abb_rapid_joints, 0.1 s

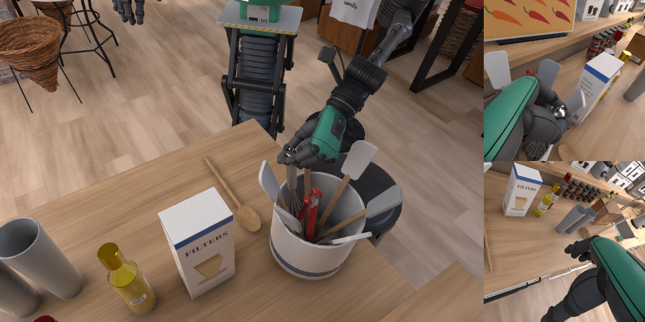R joints 91 54 -59 116 -109 99 -124, 449 -173 422, 0 0 -100, 100 0 0, 96, tips 15 -12 123, 21 106 124, 4 106 125, -13 107 122, -28 104 102. L joints 76 44 -76 66 93 -36 45, 688 187 267, 16 -71 -68, -97 -24 3, 0, tips 15 -43 122, 17 -51 123, 6 -46 62, -10 -43 56, -22 -42 51. Torso joints 434. Camera 1118 206 749, -63 -15 -76, -24 97 0
T_ROB_R: MoveAbsJ [90.6,53.7,-59.3,116.5,-108.6,99.0,-124.4], vmax, fine, tool0;
T_ROB_R: g_MoveTo 96.0;
T_ROB_R: Set_thumb [14.9,-12.0,123.1];
T_ROB_R: Set_index [21.1,105.6,124.2];
T_ROB_R: Set_middle [3.9,106.3,125.3];
T_ROB_R: Set_ring [-12.6,106.7,121.6];
T_ROB_R: Set_little [-28.1,104.4,102.2];
T_ROB_L: MoveAbsJ [76.5,43.6,-75.6,66.0,93.2,-35.7,44.6], vmax, fine, tool0;
T_ROB_L: g_MoveTo 0.0;
T_ROB_L: Set_thumb [14.9,-43.1,121.9];
T_ROB_L: Set_index [16.9,-51.2,123.4];
T_ROB_L: Set_middle [6.2,-45.6,62.0];
T_ROB_L: Set_ring [-10.3,-43.5,55.7];
T_ROB_L: Set_little [-22.2,-42.0,50.6];
Set_torso [434.5];

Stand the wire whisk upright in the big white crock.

T_ROB_R: MoveAbsJ [90.5,53.7,-59.3,116.5,-108.6,99.0,-124.4], vmax, fine, tool0;
T_ROB_L: MoveAbsJ [75.5,42.9,-75.3,64.7,93.6,-35.2,43.4], vmax, fine, tool0;
T_ROB_L: Set_thumb [24.4,-78.9,100.0];
T_ROB_L: Set_index [24.4,-18.4,101.6];
T_ROB_L: Set_middle [6.2,-45.3,62.4];
T_ROB_L: Set_ring [-10.7,-43.9,55.7];
T_ROB_L: Set_little [-21.6,-41.6,50.9];
